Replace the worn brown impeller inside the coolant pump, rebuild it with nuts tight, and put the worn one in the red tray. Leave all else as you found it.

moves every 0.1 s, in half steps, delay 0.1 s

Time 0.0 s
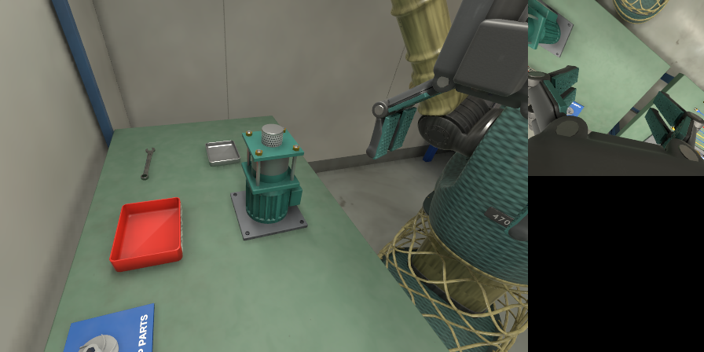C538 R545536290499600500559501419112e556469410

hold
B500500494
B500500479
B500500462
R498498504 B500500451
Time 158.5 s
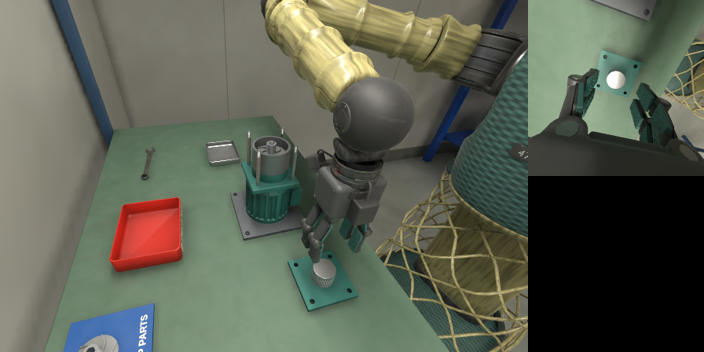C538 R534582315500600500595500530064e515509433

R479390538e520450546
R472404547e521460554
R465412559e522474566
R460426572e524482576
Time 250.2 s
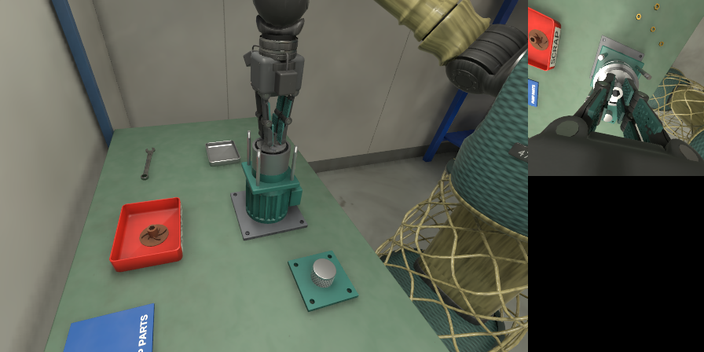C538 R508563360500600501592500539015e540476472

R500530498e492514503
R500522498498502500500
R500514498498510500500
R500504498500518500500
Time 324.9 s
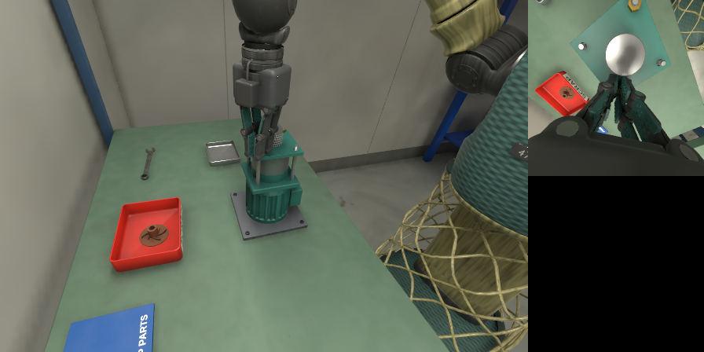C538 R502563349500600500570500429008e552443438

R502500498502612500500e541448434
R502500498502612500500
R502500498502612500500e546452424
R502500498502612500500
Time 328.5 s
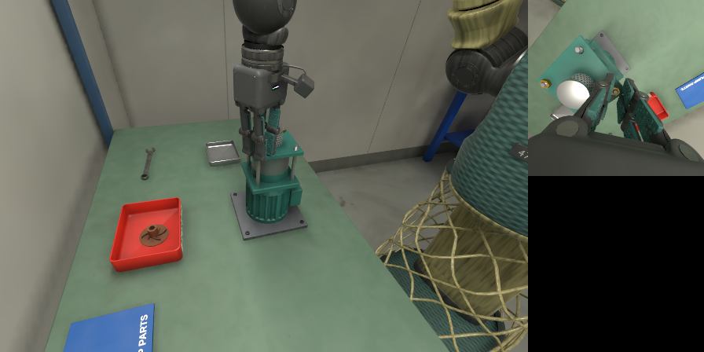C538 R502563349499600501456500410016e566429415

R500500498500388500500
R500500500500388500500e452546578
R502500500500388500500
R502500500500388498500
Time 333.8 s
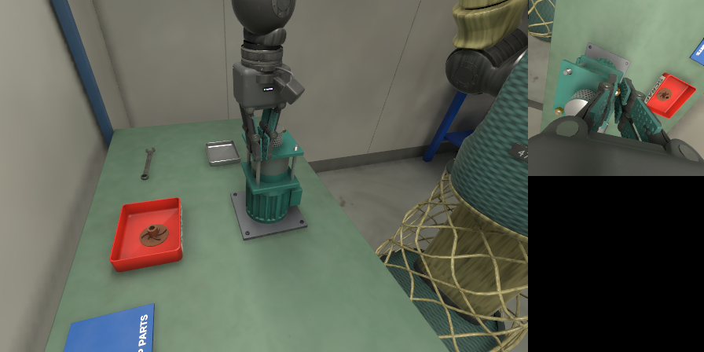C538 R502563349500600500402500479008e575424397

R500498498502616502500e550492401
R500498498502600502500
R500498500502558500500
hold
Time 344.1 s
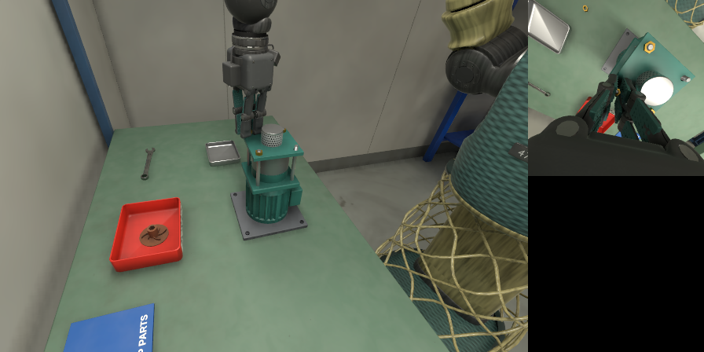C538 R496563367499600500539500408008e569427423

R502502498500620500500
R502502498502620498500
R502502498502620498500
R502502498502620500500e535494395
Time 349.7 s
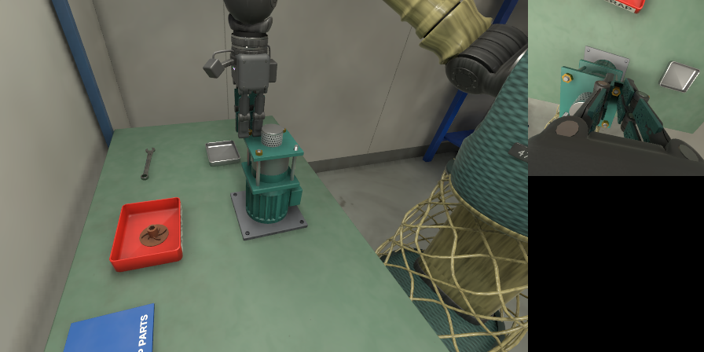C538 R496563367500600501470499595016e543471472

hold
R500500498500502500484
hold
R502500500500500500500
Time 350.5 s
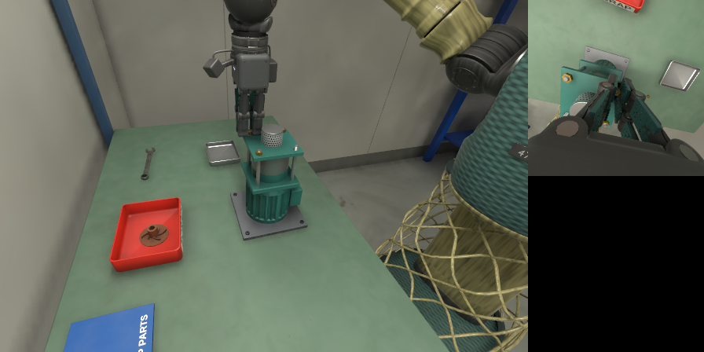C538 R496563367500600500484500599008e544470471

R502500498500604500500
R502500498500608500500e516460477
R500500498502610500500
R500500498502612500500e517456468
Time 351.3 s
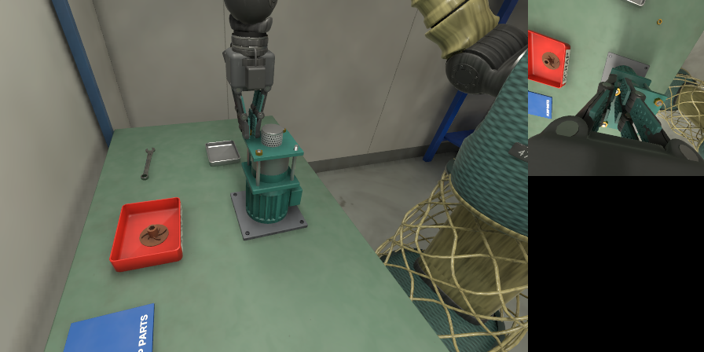C538 R496563367500600500599500511008e552450458

R502500498500612500500
R502500498502612500500e531446437
R502500498502612500500
R502500498500612500500
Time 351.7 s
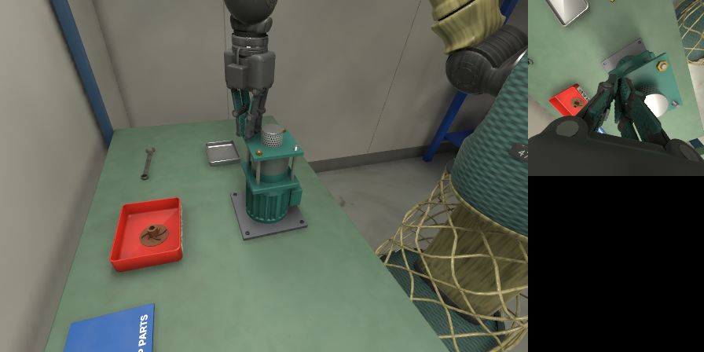C538 R496563367500600500575500434008e559439446

R502500498500612500500e533450421
R502500498502612500500
R500500498502612500500e535460413
R502500498502614500500
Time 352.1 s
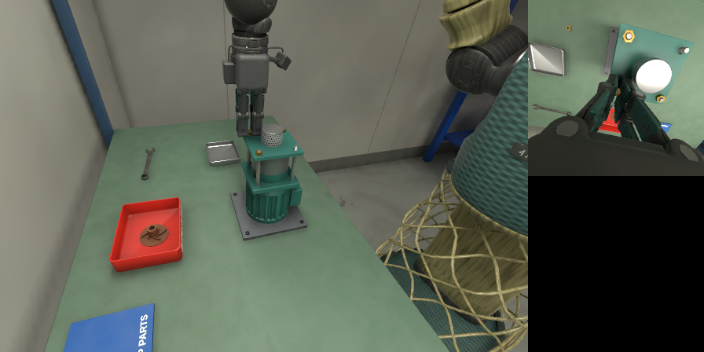C538 R496563367500600500501500400008e567429428

R500500498502612500500
R500500498502612500500e536474405
R500500498502612500500
R500500500500612500500
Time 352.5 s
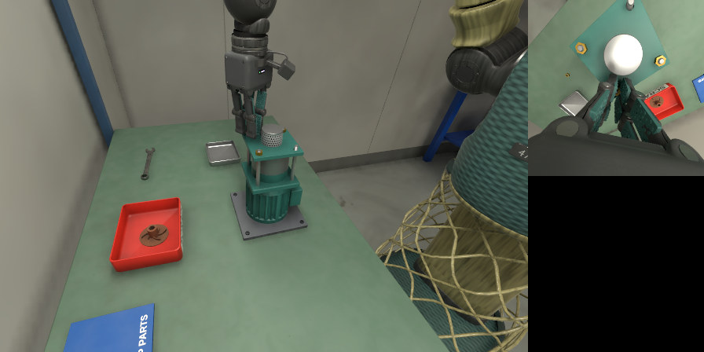C538 R496563367500600500426500433008e574423408

R500500498500610500500
R500500498502610500500e534498401
R500500498502612500500
R500500498502612500500
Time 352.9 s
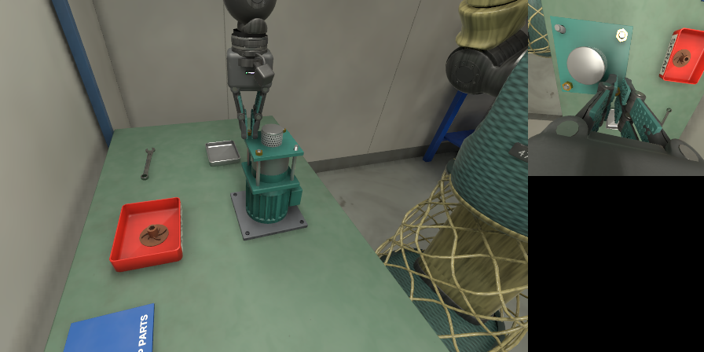C538 R496563368500600500401500510008e581423388

R500500498502610500500e530514399
R500500498502610500500
R500500500502612500500e528526399
R500500498502594500500
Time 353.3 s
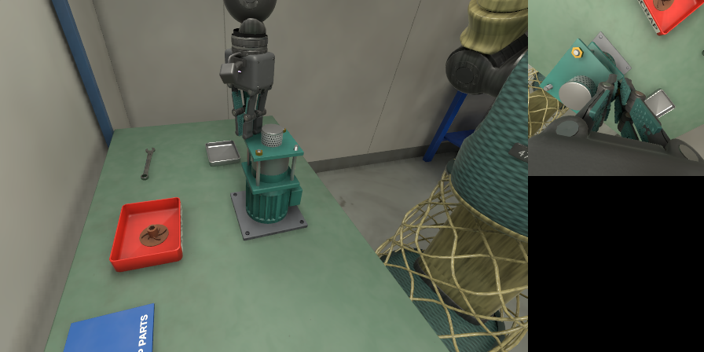C538 R496563367500600500441500581008e587427367

R500500498502550500500
R500500498502514500500
hold
hold
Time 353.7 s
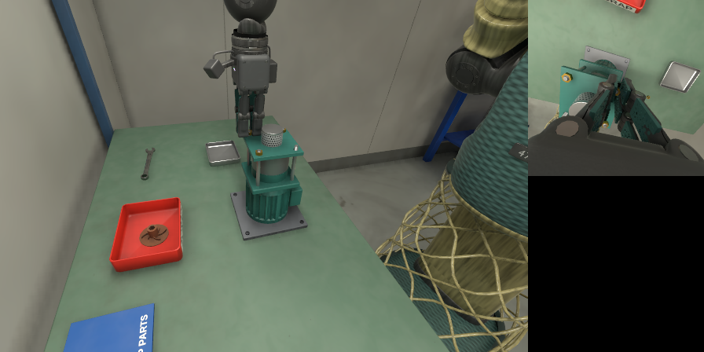C538 R496562367500600500471499596008e589429360

R500500498500498500510
R500500498500498500508
hold
hold
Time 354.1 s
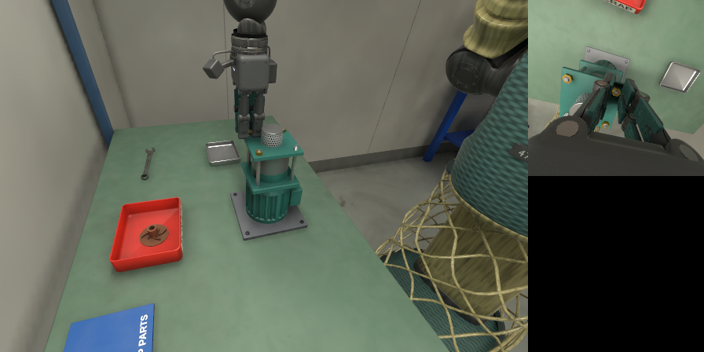C538 R496562367499600501471499596016e589429360

R502500502500482500500
R502500502500440500500e485480555
R500500502500404500500
R500498502500388500500
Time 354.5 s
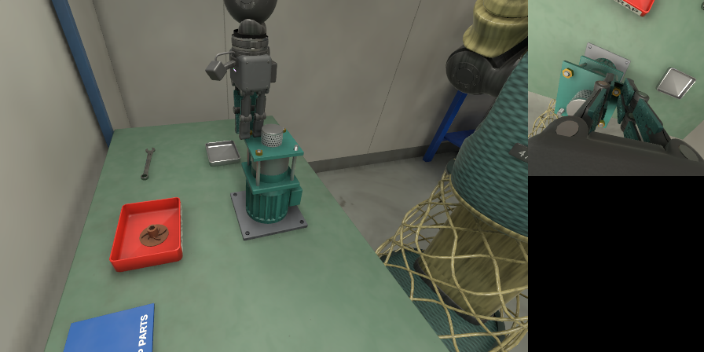C538 R496563367500600501445499583016e586426370

R500500500500386500500e470480601
R502498498500388500500
R502498500500390500500
R500500500500388498500e467498603
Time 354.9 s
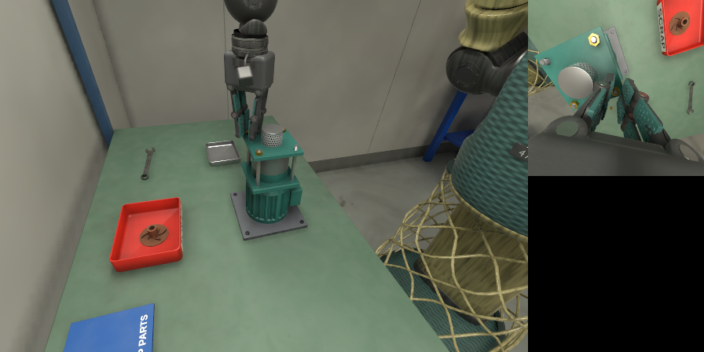C538 R496563367499600501401499514016e581422390

R500500498500388498500
R500500500498388500500
R502500500498388500500e464514599
R502498498500388500500
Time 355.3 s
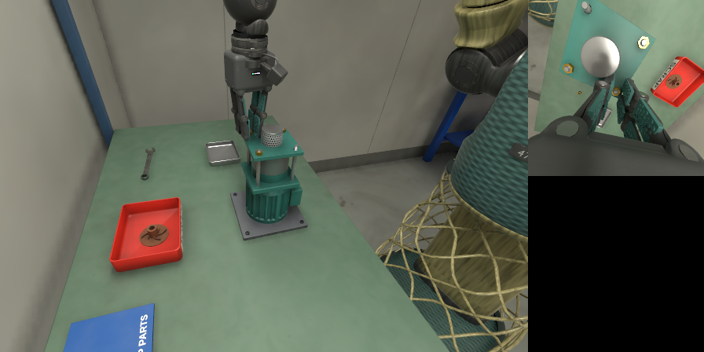C538 R496563367499600500424500435016e573424412

R500500500500388500500e462528596
R500502500500388500500
R500500500500390500500e460540592
R500498500500390500500
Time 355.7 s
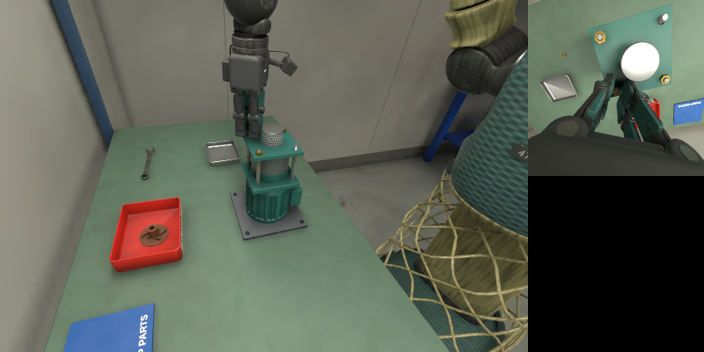C538 R496563367499600501497501400016e565431432

R500500500500388498500
R502502500500388498500e462552577
R502500498500390500500
R500500498500390500500e466556569
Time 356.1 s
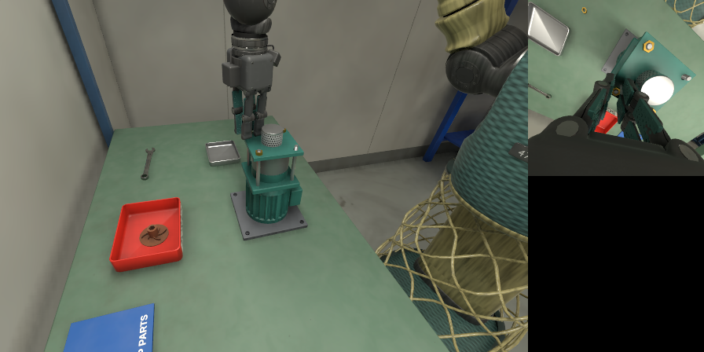C538 R496563367500600501572501431016e557441448

R502500498500388500500
R500500500498388500500
R500500500500388500500e472554551
R502500500500388500500
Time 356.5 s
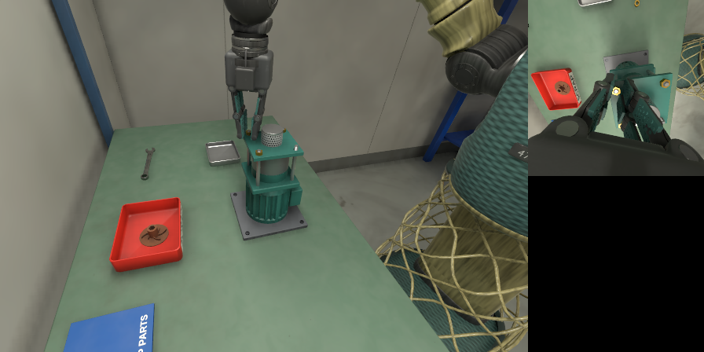C538 R496563367500600500600500507016e551453461

R502500498500388500500
R500500498500388500500e479550534
R502500500500388500500
R500500500500392498500
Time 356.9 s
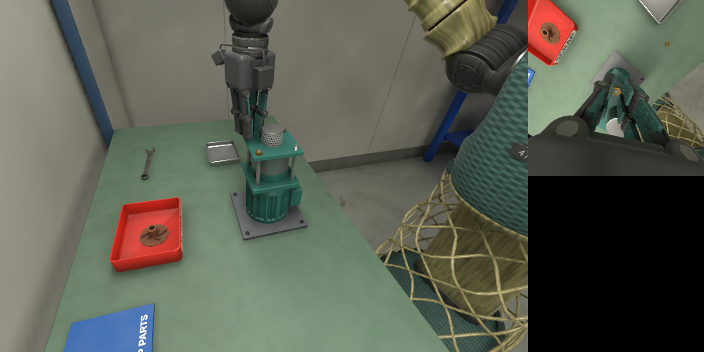C538 R496563367499600501561500579016e546464468

R500500498500394500500e482542524
R502500498500394500500
R502500500500402500500
R500500500500440500500
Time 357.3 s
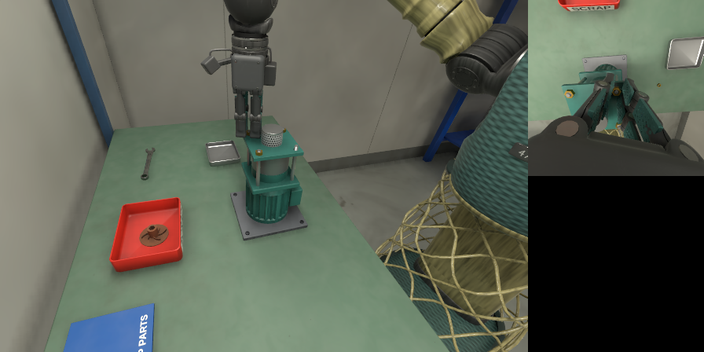C538 R496563367500600501487499599016e543471472

hold
hold
hold
R502500500500500500484
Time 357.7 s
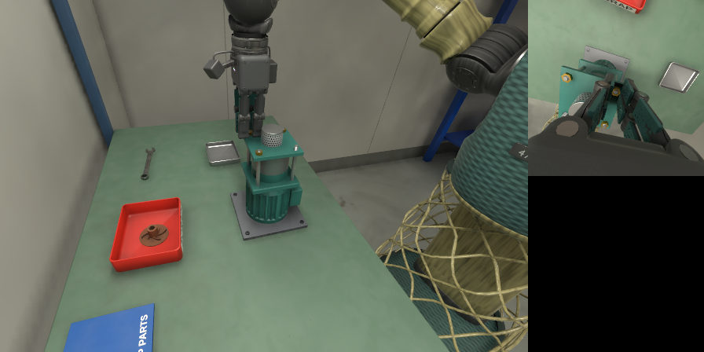C538 R496563367500600501470499595016e543472473

hold
hold
hold
R500498498500512500500
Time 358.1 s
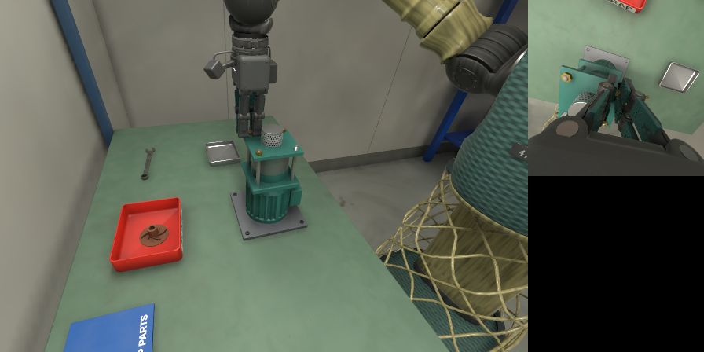C538 R496563367500600501470499595008e543472473

R500498498500550500500e504490496
R502498498500586500500
R502498498500604500500
R502498500500606500500e516462481
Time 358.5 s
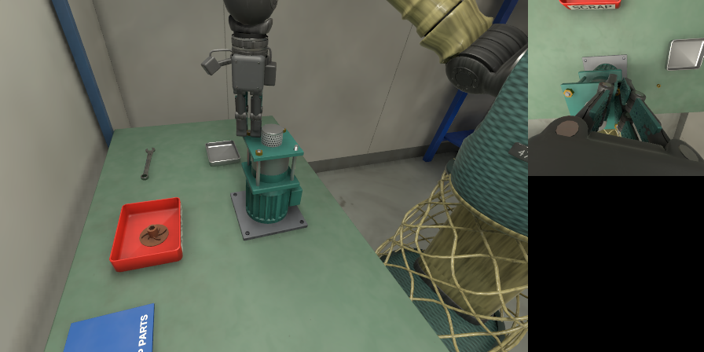C538 R496563367500600500524500597008e545467470

R502498500500608500500
R502498498500612500500e518458472
R502498498502612500500
R502498498502612500500e521452462
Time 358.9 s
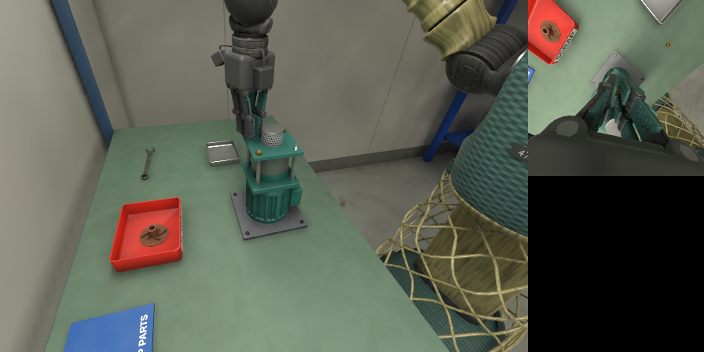C538 R496563367500600500587500548008e549458464

R502498498502612500500
R502498498500612500500
R502498498500612500500e528446449
R502500498502612500500
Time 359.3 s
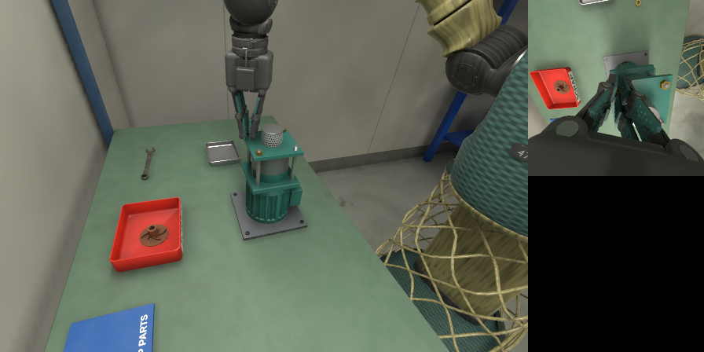C538 R496563367500600500595500467008e554447455

R502500500502612500500e531446437
R502500498502612500500
R502500498502610500500
R502500498502610500500e535452421
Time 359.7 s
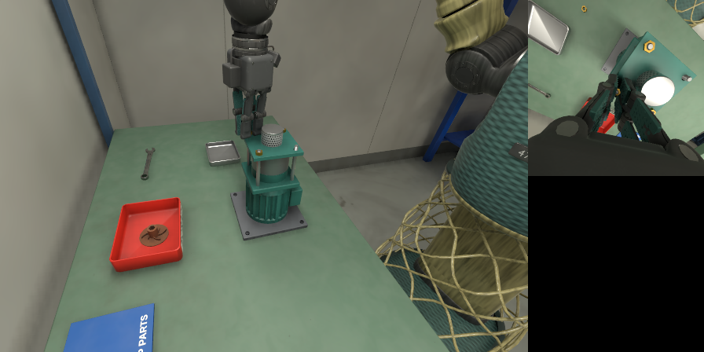C538 R496563367500600500539500408008e561435440

R502500498502612500500
R502500500500612500500
R502498500500610500500e536464409
R502498500502612500500
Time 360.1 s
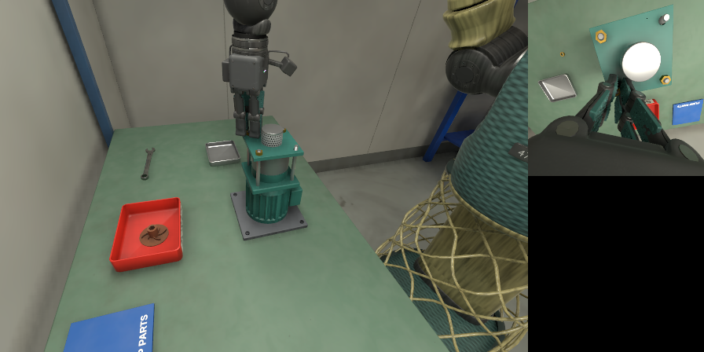C538 R496563367499600500458499409008e569427422

R502498498502612498500e536476403
R502498498502612500500
R502498498502610500500e534488403
R502498500502610500500
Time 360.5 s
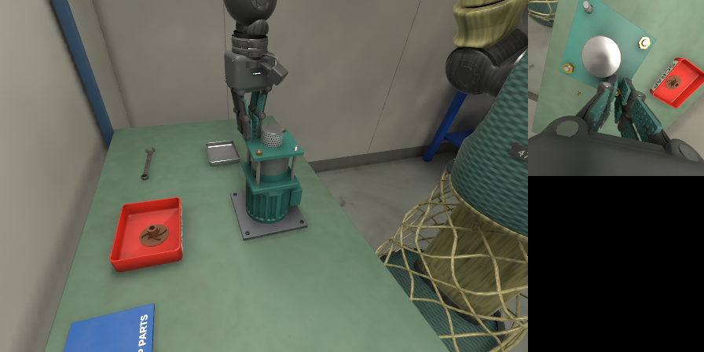C538 R496563368500600500404500471008e576423402

R502498500502612500500
R502498500502612500500e531506397
R502498498502610500500
R502498500502610500500
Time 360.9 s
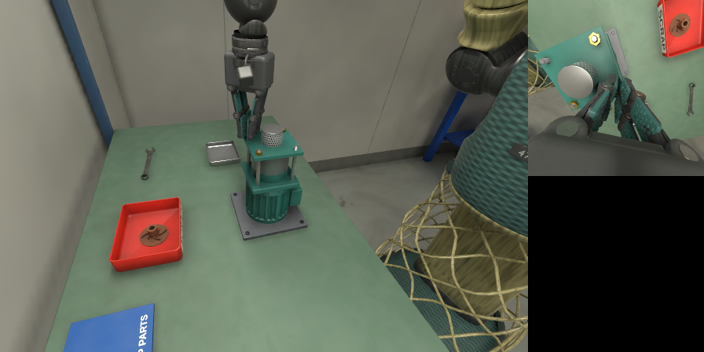C538 R496563368499600499414500552008e583423381

R502498500502612498500e528524399
R500498500502608498500
R500498500502568500500
R500498498502526500500
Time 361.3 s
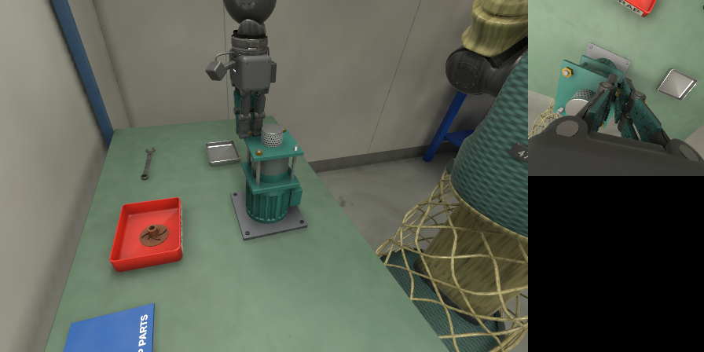C538 R496563367500600500469500595008e588428363

R500498500502504500500
hold
R502498500500498500510
R502498500500498500508
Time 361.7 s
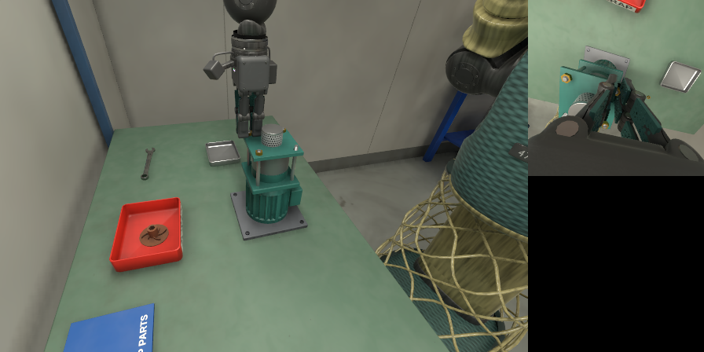C538 R496563367500600500471500596013e589428362

hold
hold
R500500498500494500500
R500500500500458500500e489486539
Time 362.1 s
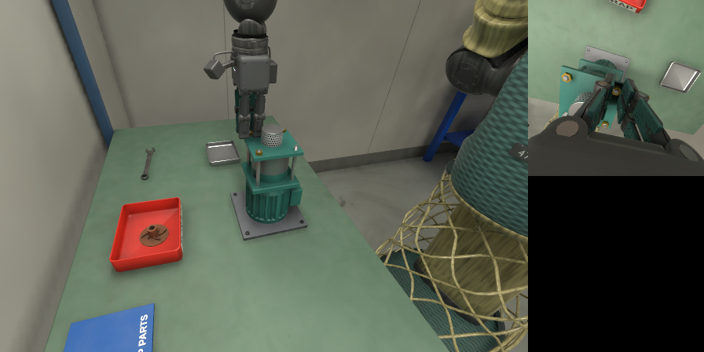C538 R496563367500600500469500595016e588428362

R500500500500416500500
R500498502500392500500e474474595
R500500502500388500500
R500498500500388500500
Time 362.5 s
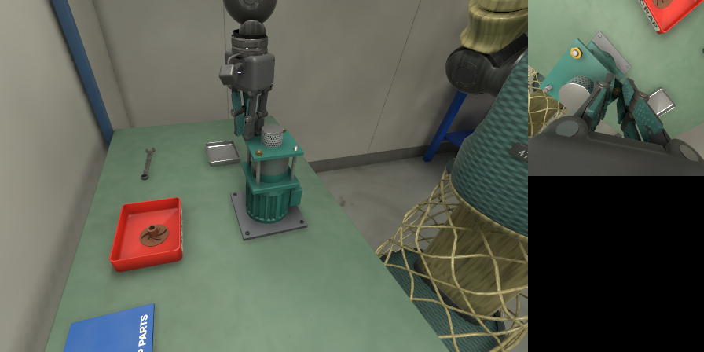C538 R496563368500600501414500551016e583424380

R500498498498388500500e470490601
R502500500498390500500e467496605
R500500502500388500500
R500500500500388500500e466510597
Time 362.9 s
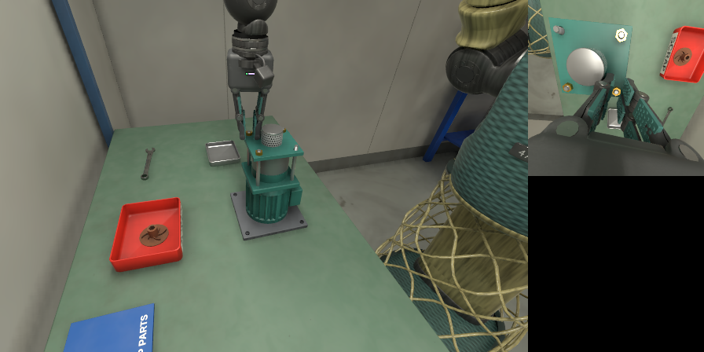C538 R496563368500600501405500470016e577423401

R502498496500390500500
R502500500500390500500e464520599
R500500500498390500500
R500500500498388498500
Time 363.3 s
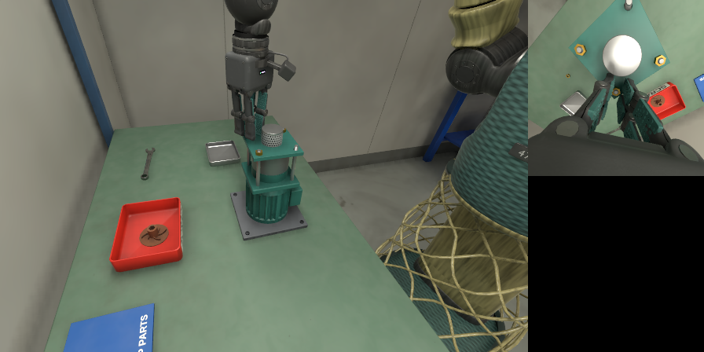C538 R496563367499600500458500409016e569427422

R500500500500388500500
R500500500500388500500e461542586
R502500498500388500500
R500500500500388500500e463552581
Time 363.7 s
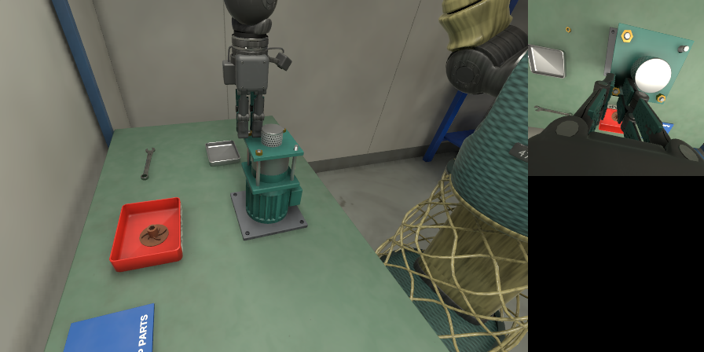C538 R496563367500600500540501408016e561435440

R502500500500388500500
R502500500500388500500e466556569
R502500498500388500500
R500500498500390500500e469556555
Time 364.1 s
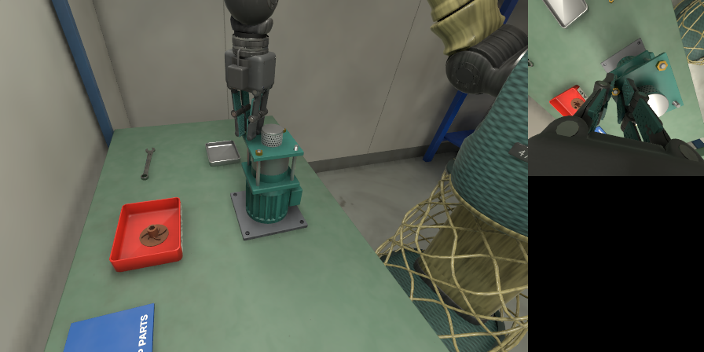C538 R496563367499600501595501468016e554447455

R500500498500390500500
R500500500500388500500
R502500500500388498500e477554540
R502500498500388498500
